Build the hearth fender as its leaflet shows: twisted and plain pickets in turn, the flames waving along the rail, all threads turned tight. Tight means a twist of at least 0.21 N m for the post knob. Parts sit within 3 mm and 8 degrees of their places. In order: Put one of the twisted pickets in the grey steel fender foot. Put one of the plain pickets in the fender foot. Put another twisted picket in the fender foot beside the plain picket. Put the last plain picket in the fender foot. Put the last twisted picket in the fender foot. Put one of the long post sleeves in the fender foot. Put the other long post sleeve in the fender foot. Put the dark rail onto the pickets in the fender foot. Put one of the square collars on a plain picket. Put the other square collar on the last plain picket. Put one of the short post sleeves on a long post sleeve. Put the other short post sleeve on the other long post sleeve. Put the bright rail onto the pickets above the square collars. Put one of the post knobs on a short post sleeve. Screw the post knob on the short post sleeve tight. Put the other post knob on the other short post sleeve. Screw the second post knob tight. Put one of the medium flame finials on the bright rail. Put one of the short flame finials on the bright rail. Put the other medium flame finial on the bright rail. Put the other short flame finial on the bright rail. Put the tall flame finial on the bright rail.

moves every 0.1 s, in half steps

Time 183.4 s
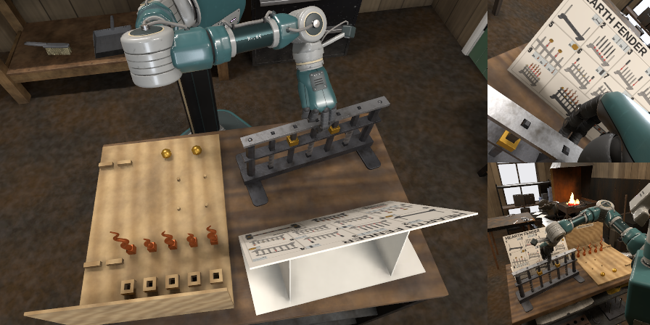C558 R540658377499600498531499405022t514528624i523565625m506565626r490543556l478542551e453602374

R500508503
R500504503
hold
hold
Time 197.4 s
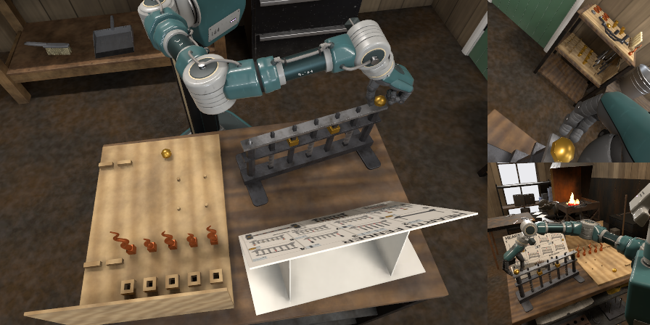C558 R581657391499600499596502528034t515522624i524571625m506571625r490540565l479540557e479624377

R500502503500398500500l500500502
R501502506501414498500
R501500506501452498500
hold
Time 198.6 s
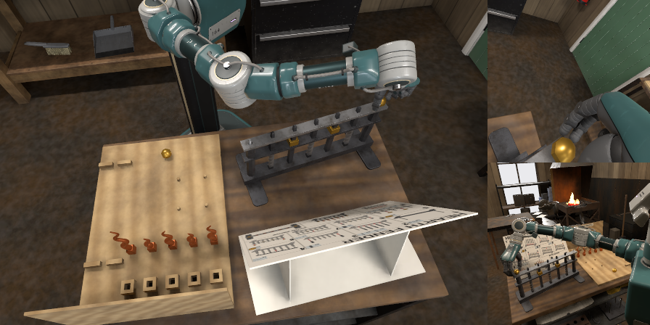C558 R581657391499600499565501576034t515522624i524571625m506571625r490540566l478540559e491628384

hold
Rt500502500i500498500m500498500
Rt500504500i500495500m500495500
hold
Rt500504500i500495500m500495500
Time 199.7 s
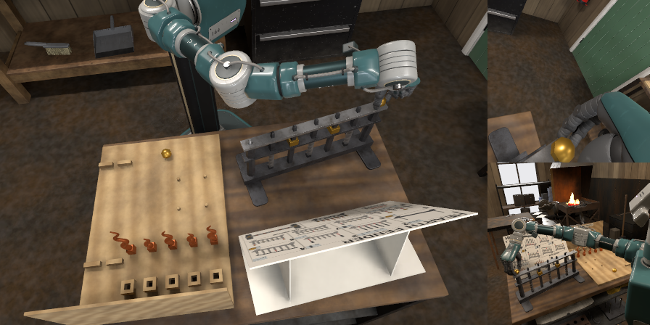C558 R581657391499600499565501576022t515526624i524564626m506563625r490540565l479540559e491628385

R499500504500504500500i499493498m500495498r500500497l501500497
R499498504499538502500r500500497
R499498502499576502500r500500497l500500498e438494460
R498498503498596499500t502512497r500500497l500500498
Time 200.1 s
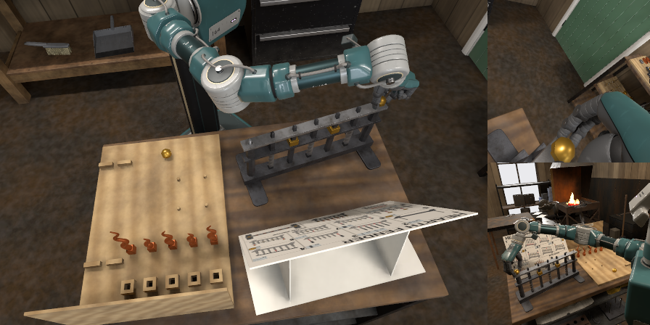C558 R581657391498600499583502556021t514527624i524564625m506563625r490540562l479540556e484628380

R498498503500596497500t503513497i499493498r500500497l500500498
R499498504501594498500t503515496i498491497m500493497l500501498
R499498504500594500500t504517495i498490497r500501497l500501498
R499498504500596500500l500501498e507468510
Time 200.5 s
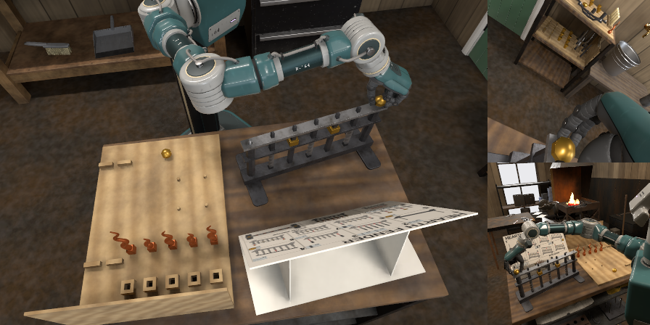C558 R581657390499600500600501490021t514528624i524564625m506563625r490540559l478541553e476621377

R499498504500602500500m500492497l500501498
R501498506498608499500r500501499
R502498504497612500500
R502498504499614502500
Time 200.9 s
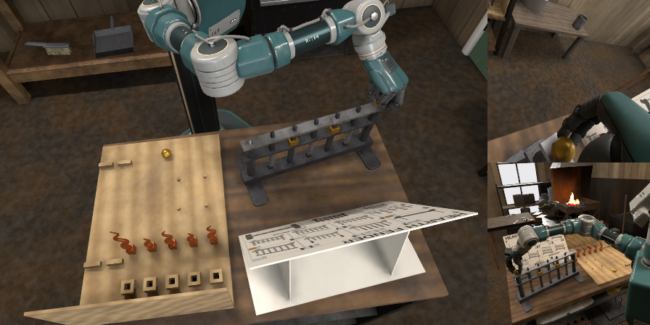C558 R580657390501600500565500424021t514528624i524564625m506563625r490541557l478541551e484615383

R502498504499614502500r499502499e585480574
R502498504499614502500
R502498504499612502500e589502592
R502498504499608502500
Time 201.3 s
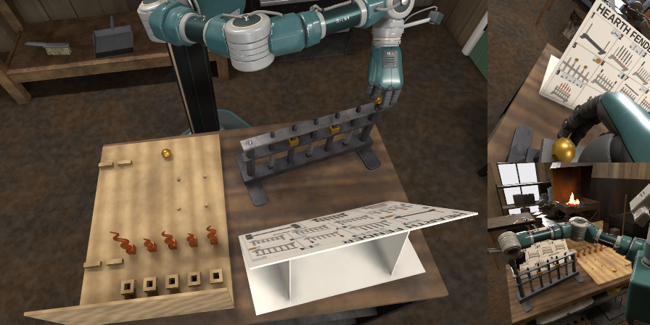C558 R580657390501600500489500401021t513527624i524563625m506562625r490543556l478542551e501613398

R502498504499574502500
R500498503499532502500
R500498503t507517496i499492498
hold
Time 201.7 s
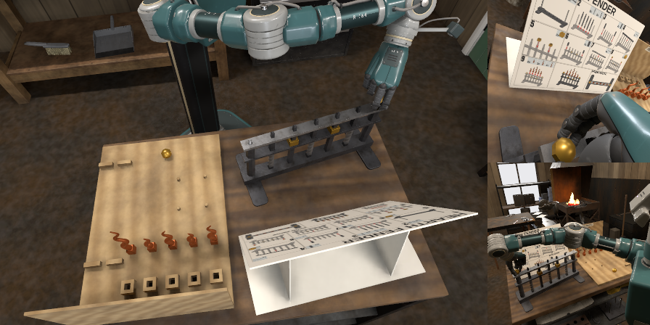C558 R580656391500600498457499410021t513527624i524563625m506563625r490543556l478542551e508615407

Rt506515496i499493498m499493497
Rt502506499i499497499m500497499
R502498501500496500500t499500500i499500500m500501500
R502498501500464500500t499499500i500501500
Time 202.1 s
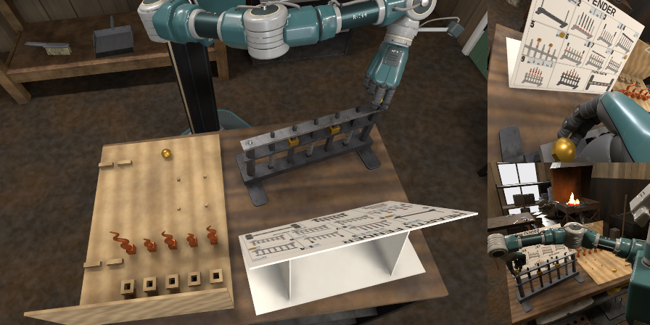C558 R580656391500600498458498409022t513527624i524564626m506564625r490543556l478542551e508615407

R500500503500424500500t500498500i500501500m500502500e448482435
R498500503502400501500t500498500i500502500m500502500
R498498503502392501500t500496500i500505500m500504500
R499496504500392500500t501496500i500506500m500506500r500498503l500499504e421502425
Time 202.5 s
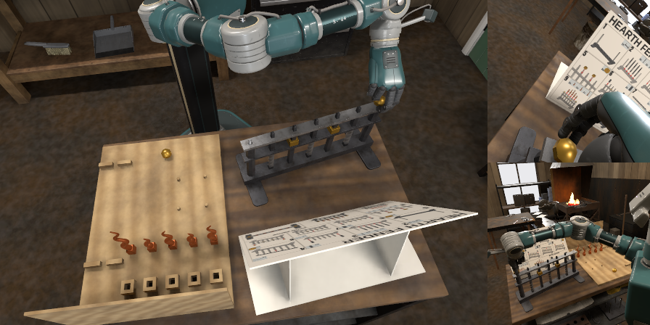C558 R581657391500600499521499402028t512524624i524567626m506567626r490543556l478542551e495612392

R498498503501392498500t502497500r500498506l500499503
R499498502501390498500t502500500m500502500r500499504l501498506e427522440
R500500500500390500500r500500502
R500500503500394500500t501501500r500500502l500500503
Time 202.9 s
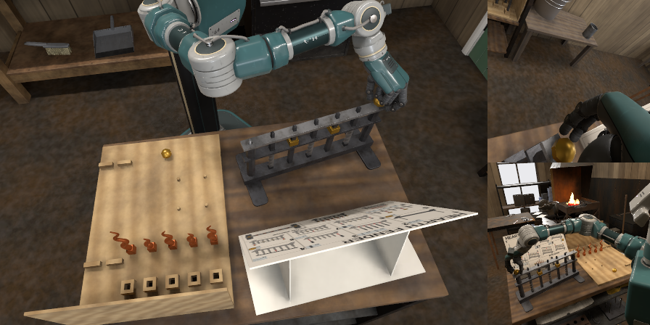C558 R581657390499600499585500447035t514522624i524572626m506571626r490541561l478539557e480616380

R500500503503400500500l500500502
R502500501503404500500r500500502
R502500501501406498500r500500502e508536499
R502500501500404500500r500500502l501500501
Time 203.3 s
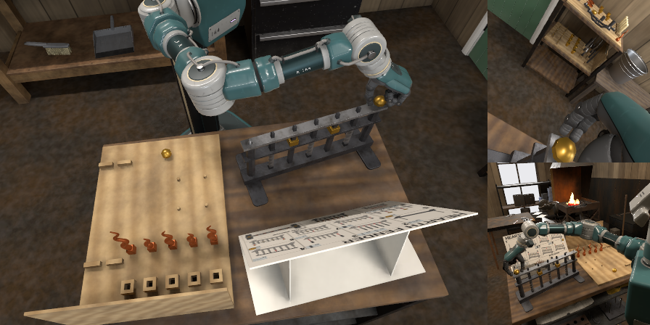C558 R581657391499600499599501515034t515522624i524572626m506571626r490541563l478539559e478624377

R500498503500402500500r500500502
R500500503500400500500r500500502
R500500503501412498500
R499500504500428500500
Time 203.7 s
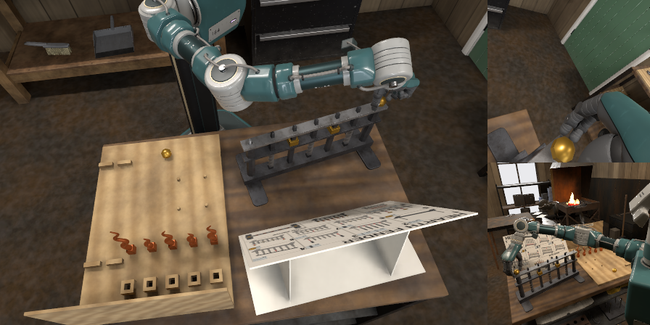C558 R581657391499600499567501574034t515522624i524572626m506571626r490541566l479539559e490628384

R499500504499438502500
R499498504500450500500
R499500504500474500500
hold
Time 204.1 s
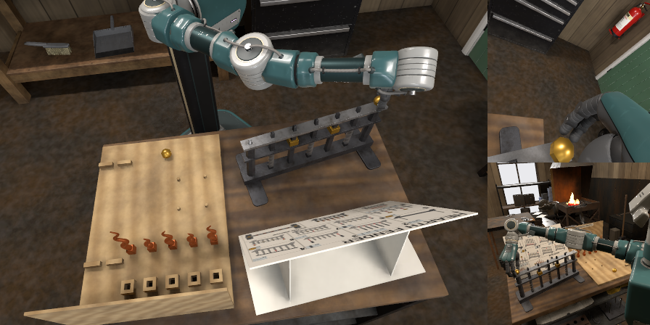C558 R581657391499600500538500593034t515522624i524572626m506571626r490541566l479539559e502625396

R496500502497500500500
hold
hold
Rt500505500i500494500m500495500
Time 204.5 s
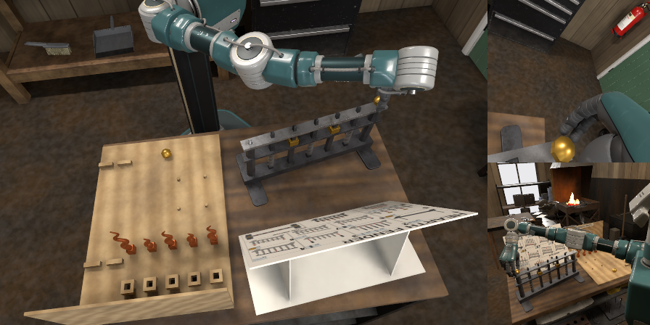C558 R581657391499600499538501593034t515522624i524572626m506571626r490541566l479539559e502625396

hold
Ri500494500m500494500
Rt500504500i500493500m500494500
Rt500499500i500498500m500494500
